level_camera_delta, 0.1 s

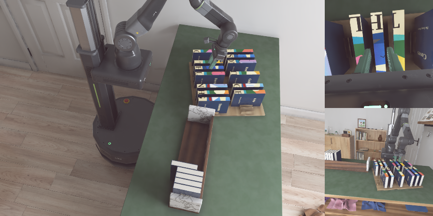R 263 1136 1160, -28 96 0, -1 0 100, 33. Base. Camera 1281, 0 80 60, 100 0 0

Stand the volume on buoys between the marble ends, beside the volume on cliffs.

R499528500500500500500 B500500500
